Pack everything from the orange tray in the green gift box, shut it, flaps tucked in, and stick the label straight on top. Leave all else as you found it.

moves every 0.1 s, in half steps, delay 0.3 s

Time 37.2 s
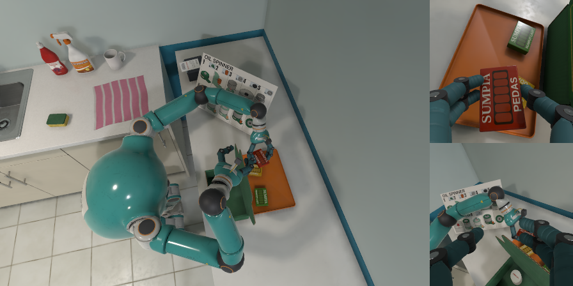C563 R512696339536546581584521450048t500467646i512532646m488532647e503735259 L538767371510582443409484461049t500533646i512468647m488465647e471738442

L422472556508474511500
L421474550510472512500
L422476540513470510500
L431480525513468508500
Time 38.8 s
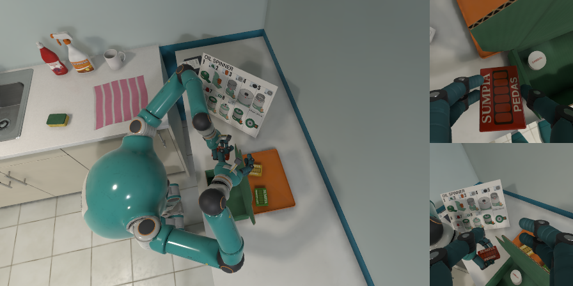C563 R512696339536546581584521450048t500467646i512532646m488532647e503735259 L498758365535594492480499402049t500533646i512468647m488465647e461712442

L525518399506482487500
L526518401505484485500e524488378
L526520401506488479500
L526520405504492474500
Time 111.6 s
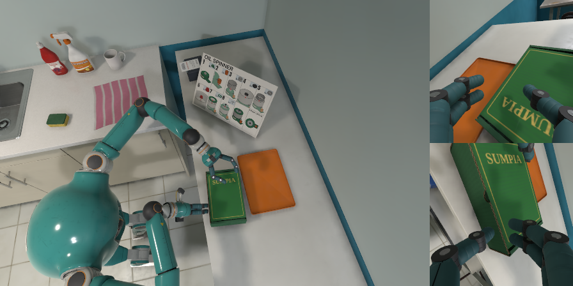C563 R476765305566572521575438476017t500483645i512516647m488517646e450731219 L503757348570548446429536440048t500536646i512472647m488471647e402736423

R532486426525516520500t500505500i500495500m500495500e461508419 L458492592531494497500t500496499i500506499m500505499
R530488428523516522500t500505500i500495500m500495500 L459494591531494497500t500496500i500503500m500502500
R530488428523516522500t500505500i500495500m500495500 L457496590531494497500t500496500i500502500m500502500
R532488428523514522500t500504500i500495500m500495500 L457496590533492495500t500494499i500503499m500504499
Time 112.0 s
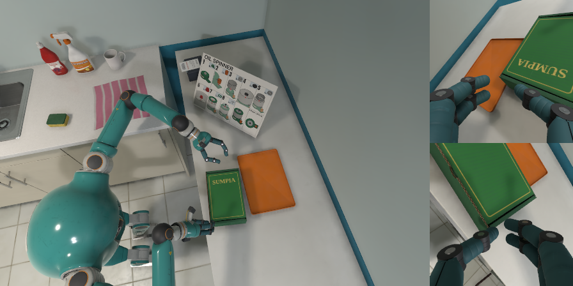C563 R483762288557577528579457457005t500489645i512511647m488512647e443734199 L494755369574555461433551446033t500527645i512477646m488478646e387732429

R532488428523514522500t500503500m500495500 L457494588533492495500t500499500i500501500m500501500
R530488428523516520500t500503499i500497499m500498499 L457494590533494497500i500499500m500499500
R530490428523516520500t500507497i500494498m500495498 L457496590531494497500t500501501
R532490428523514522500t500508496i500493497m500495497 L457498588531492495500
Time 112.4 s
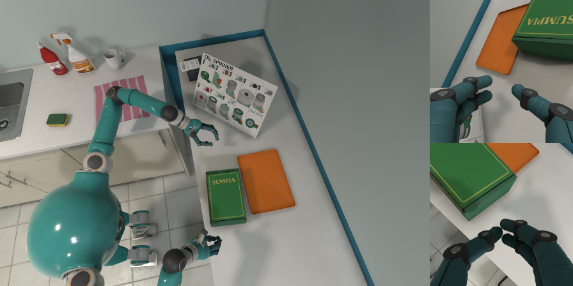C563 R490759273547581536579480442000t500494645i512505647m488506647e434736186 L484754389577560479438565456023t500521645i512481646m488481646e372728432

R533488424525514522500t500506498i500495498m500496499 L455500590531492495500
R533488424523516522500t500502499i500498499m500499500e471496477 L455500588529494497500e434494495
R535488423523516522500 L455500588529494497500
R535486421523514520500t500502499 L453502590529494497500
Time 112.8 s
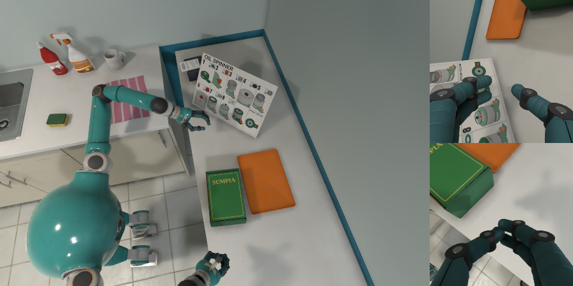C563 R497757256538580546573505432000t500496645i512504646m488504646e426737178 L475753410580560498442576470026t500522646i512479646m488479646e356725432

R536490419523514520500 L453506588525494496500
R538488417523516520500 L454504584521494497500
R531490432517512517500 L462504569512496498500
R525494449512508512500 L471504552
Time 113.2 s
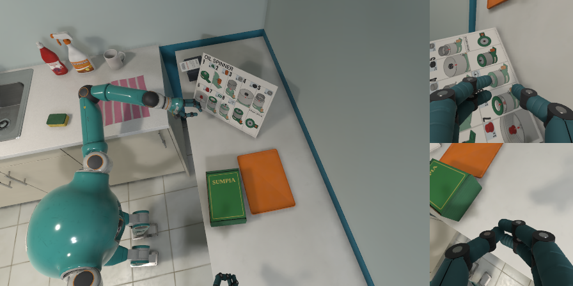C563 R504754239532576556562528427000t500495645i512504647m488505646e423737175 L464754430582556514446583485026t500522646i512479646m488479646e342724429

R513496472507504507500 L485502528
R504500490502502502500
L500500500
hold
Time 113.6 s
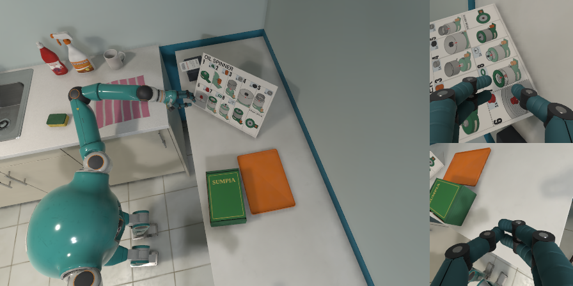C563 R509752228528573562554542427000t500495645i512504647m488505646e425738177 L458754441582554518447584488026t500522646i512479646m488479646e335722427

hold
hold
R500498500
hold
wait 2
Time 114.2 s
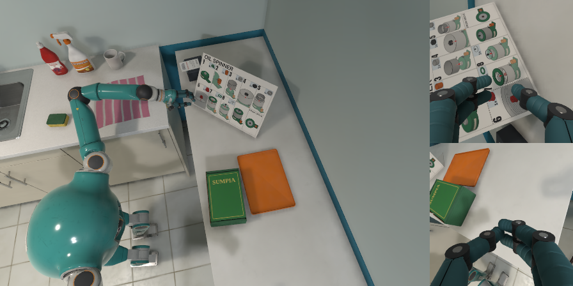C563 R509752227528573562553542426000t500495645i512504647m488505646e425738177 L458754441582554518447584488026t500522646i512479646m488479646e335722427

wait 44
B500503504
B500509511
B500516519
B500523526
B500528532
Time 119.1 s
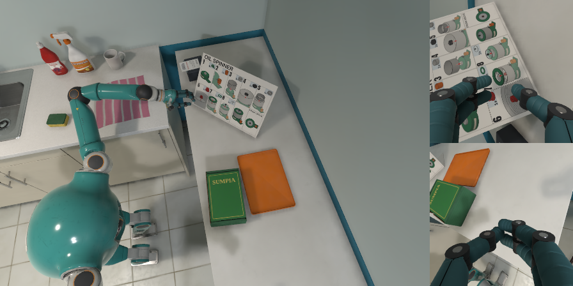C563 R510752229528573562554542427000t500495645i512504647m488505646e426738179 L457754443582554519447584488026t500522646i512479646m488479646e333722428

B500531536
B499532539
R498500500 B499533540
B499532539
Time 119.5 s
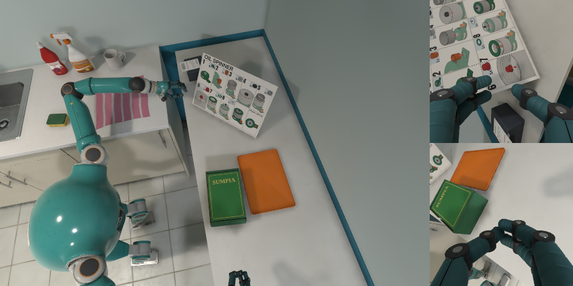C563 R513752255522573564560542432000t500495645i512504647m488505646e435738199 L442754463580554526448584483026t500522646i512479646m488479646e319722438

B499530536
B500526531
R500500498 B500521525
B500514517
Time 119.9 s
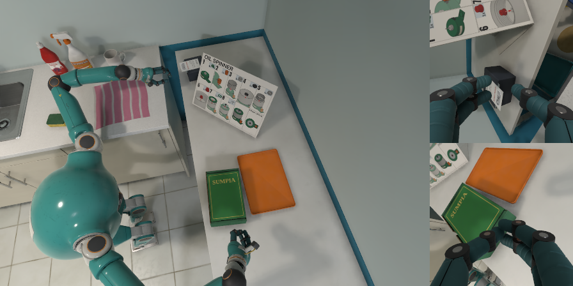C563 R514752289514573566568542439000t500495645i512504647m488505646e443738225 L419755488576554535451584477026t500522646i512479646m488479646e300722448

B500507509
hold
hold
hold
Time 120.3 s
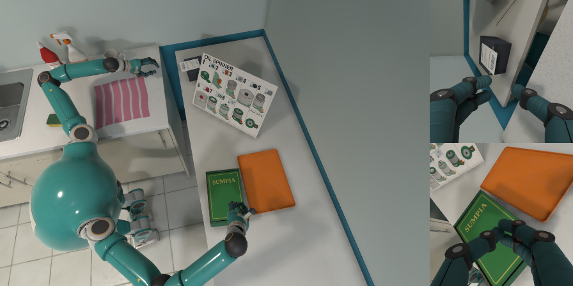C563 R513752310510573567572542444000t500495645i512504647m488505646e446738237 L404755501574554540452584474026t500522646i512479646m488479646e290722453

hold
hold
hold
hold
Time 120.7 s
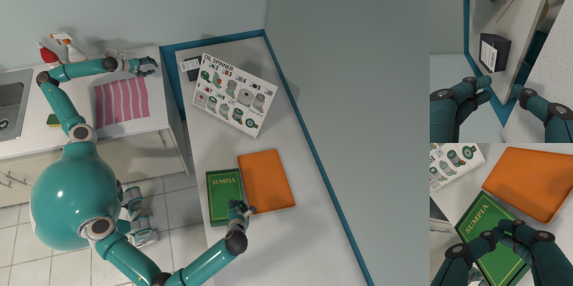C563 R513752309510573567572542444000t500495645i512504647m488505646e446738237 L404754500574554540452584474026t500522646i512479646m488479646e291722452

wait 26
L520506511
L545514524
L568526531
L577534535500502500500
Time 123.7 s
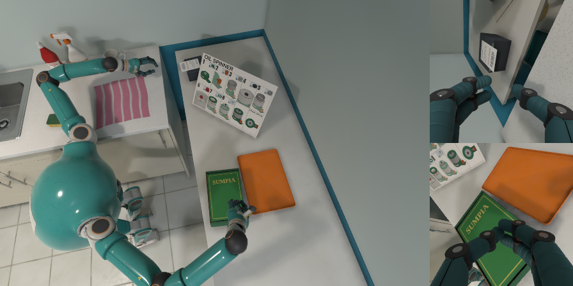C563 R513752309510573567572542444000t500495645i512504647m488505646e446738237 L405754501574554541452584474026t500522646i512479646m488479646e292722454

L579542537
L573546536
L558540530
L539528523
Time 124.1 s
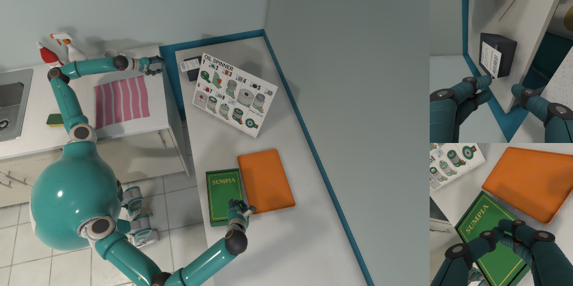C563 R513752309510573567572542444000t500495645i512504647m488505646e446738237 L420760508574555539452584474026t500522646i512479646m488479646e308726463

L520514511
hold
hold
hold
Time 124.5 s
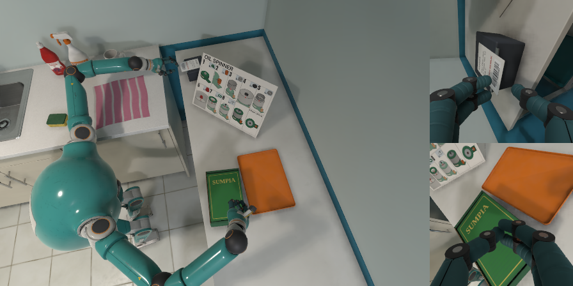C563 R513752310510573567572542444000t500495645i512504647m488505646e446738237 L431768514574555539452584474026t500522646i512479646m488479646e318729467

hold
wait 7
L509510506t500499499
L521518509t500495499i500502500m500502500
L526518512t500498500
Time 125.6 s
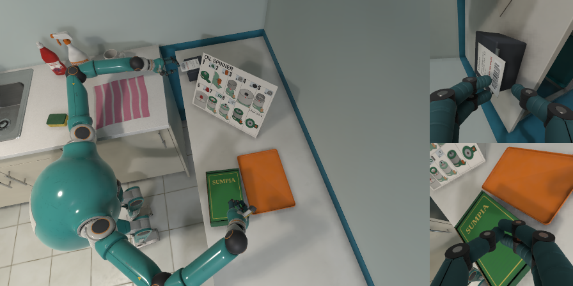C563 R513752309510573567572542444000t500495645i512504647m488505646e446738237 L431768514574554540452584474026t500522646i512479646m488479646e317729467

L526510514t500498500
L524504512t500501500
L521502509
L513500506
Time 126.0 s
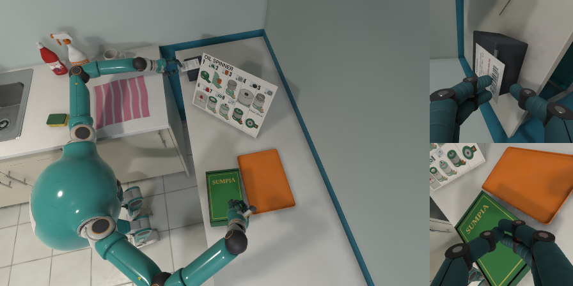C563 R513752310510573567572542444000t500495645i512504647m488505646e446738237 L436771516574554540452584474022t500520645i512480646m488480646e323732468

hold
hold
hold
hold
